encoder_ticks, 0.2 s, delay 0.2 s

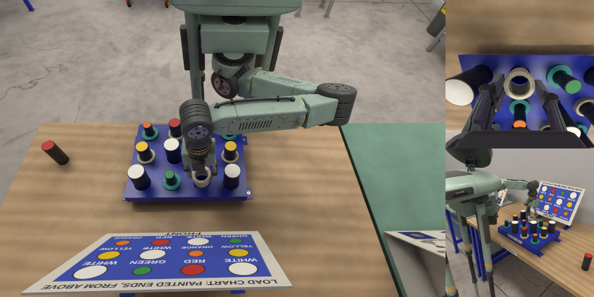R joints -52 108 69 127 -116 -95 -80, 559 -101 121, 1 0 -100, 0 -100 0, 57. Torso joints 618. Base. Camera 890 -62 770, -54 4 -84, 2 100 3
1460,3275,2833,3491,723,967,1139,57,618,0,0,2048

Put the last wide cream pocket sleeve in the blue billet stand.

1461,3269,2845,3494,735,973,1140,48,618,0,0,2048
